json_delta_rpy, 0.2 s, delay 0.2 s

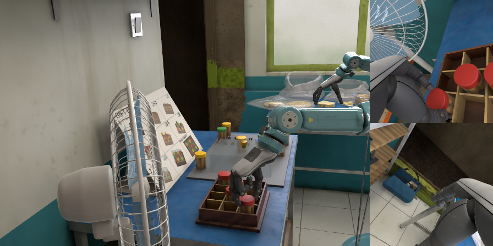R 316 -332 869, -6 0 -100, 100 0 -6, 96, tips 15 -12 123, 21 106 124, 4 106 125. L 445 714 854, 1 1 -100, -65 -76 -1, 21, tips 15 -22 124, 15 -70 125, 6 -45 63. Base. Camera 222 1514 1300, 41 -87 -28, -91 -41 -6

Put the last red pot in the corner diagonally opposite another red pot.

{"left": {"position": {"x": 0.0, "y": 0.0, "z": 1.1}, "grip": 0.26, "thumb": {"thumb_x": 0.2, "thumb_y": 1.5, "thumb_z": 0.1}, "index": {"index_x": -0.3, "index_y": -2.8, "index_z": 0.1}}}
